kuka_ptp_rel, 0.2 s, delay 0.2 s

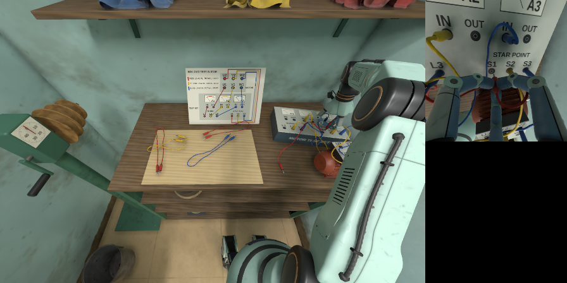R joints 30 41 62 -9 71 99, 512 -352 1023, -11 -18 -98, -57 -80 21, 7, tips 0 -12 132, 10 4 132, -9 6 132. Torso joints 279. Base. Camera 47 209 1521, 60 -1 -80, -1 -100 0

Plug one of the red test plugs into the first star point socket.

PTP_REL {A1 0.41, A2 -0.86, A3 -1.39, A4 0.55, A5 2.68, A6 2.31}
GRIP(0.0)
